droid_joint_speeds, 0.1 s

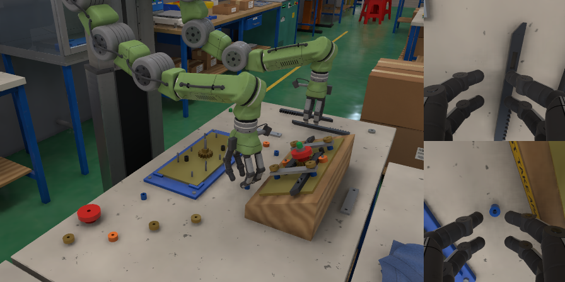R joints -16 34 21 42 139 121 156, 623 -45 42, 0 0 -100, 100 -4 0, 26, tips 18 -21 146, 18 21 147, -18 21 147, -18 -21 147. L joints 29 8 44 53 51 -135 -44, 503 431 47, -1 -1 -100, -42 91 -1, 26, tips 18 21 146, 18 -21 147, -18 -21 146, -18 21 146. Torso joints 708. Base. Camera 1236 -672 598, -68 57 -45, 64 77 0

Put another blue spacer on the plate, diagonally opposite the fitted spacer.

[0.00, -0.01, 0.00, 0.00, 0.00, 0.00, 0.00, 0.80, 0.000, 0.000, 0.000, 0.000, 0.000, 0.000, 0.000, 0.000, 0.000, 0.000, 0.000, 0.000, 0.12, 0.26, -0.28, -0.06, -0.18, 0.22, -0.61, 0.80, 0.000, 0.000, 0.000, 0.000, 0.000, 0.000, 0.000, 0.000, 0.000, 0.000, 0.000, 0.000, 0.000, 0.000, 0.000, 0.00]
